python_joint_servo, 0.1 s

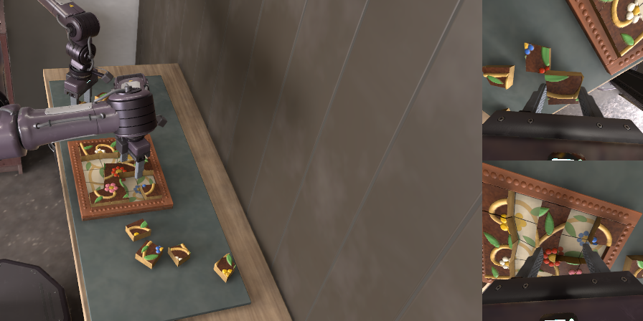R joints 102 12 -119 96 -62 9 -24, 450 -22 79, 0 0 -100, 30 -96 0, 69. L joints 100 64 -115 126 -75 -6 -75, 364 255 94, 0 0 -100, -70 -71 0, 55. Torso joints 787. Base. Camera 96 -1156 1245, 40 63 -67, 91 -38 18
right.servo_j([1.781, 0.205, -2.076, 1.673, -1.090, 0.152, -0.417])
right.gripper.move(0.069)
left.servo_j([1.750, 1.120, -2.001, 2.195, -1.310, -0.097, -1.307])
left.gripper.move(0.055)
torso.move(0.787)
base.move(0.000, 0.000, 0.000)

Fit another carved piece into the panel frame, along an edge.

right.servo_j([1.833, 0.390, -2.153, 1.810, -1.051, 0.124, -0.593])
left.servo_j([1.724, 0.892, -1.979, 2.206, -1.280, -0.093, -0.907])
left.gripper.move(0.045)
torso.move(0.789)
